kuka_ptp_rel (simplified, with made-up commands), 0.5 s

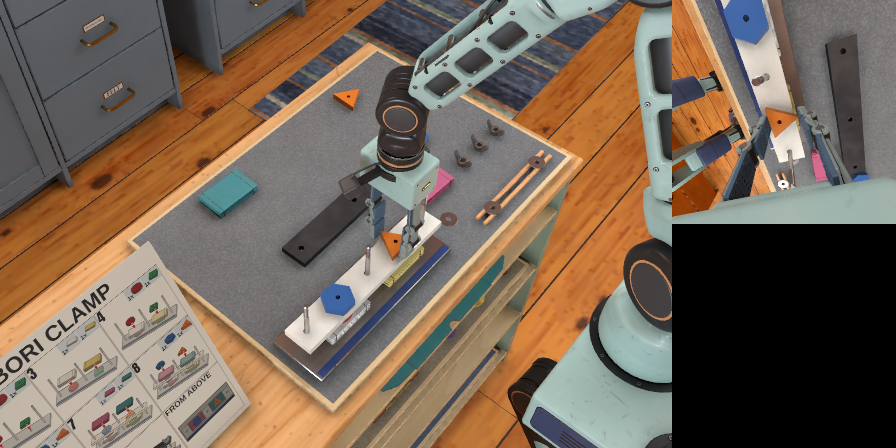R joints 25 25 34 125 -24 37 -63, 416 35 98, 0 0 -100, 100 0 0, 46. Torso joints 311. Base. Camera -1 648 1064, 40 -47 -79, -75 -66 0

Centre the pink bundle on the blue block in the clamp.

PTP_REL {A1 2.09, A2 -2.75, A3 2.19, A4 -0.65, A5 2.91, A6 2.99, A7 -2.51}
GRIP(61.1)
